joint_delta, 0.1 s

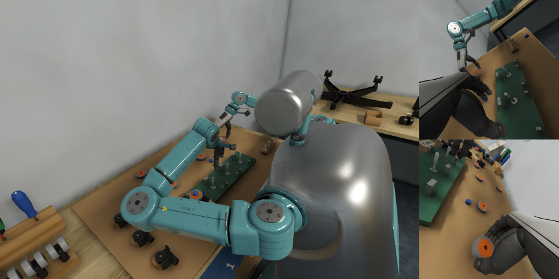R joints 89 57 -53 99 94 -74 -23, 603 -248 54, 0 0 -100, 50 86 0, 44, tips 15 16 124, 21 75 126, 4 74 125. L joints 106 26 -66 123 79 -78 29, 463 -13 114, 0 0 -100, -40 92 0, 67, tips 15 -6 125, 22 -88 126, 4 -88 126. Torso joints 73. Base. Camera 79 534 630, 52 -67 -53, -81 -59 -4

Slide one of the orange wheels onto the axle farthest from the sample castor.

R524511520577534461535485t500510499i500493499m500495499 L481588534501547504420501t500501500i500500500m500500500 B500500500
